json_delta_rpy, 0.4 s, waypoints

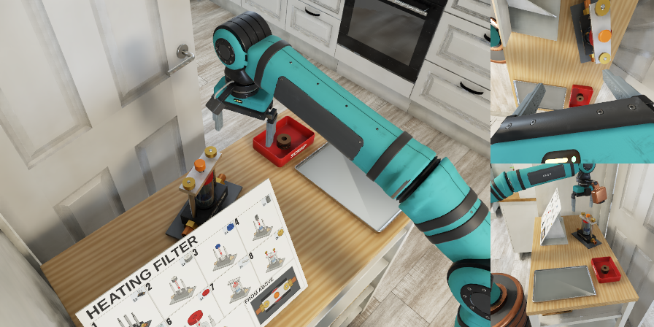R 715 229 286, 0 -1 -100, 78 63 0, 110. Camera 154 507 893, 59 -30 -75, -45 -89 0

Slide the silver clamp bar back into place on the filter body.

{"done": true}
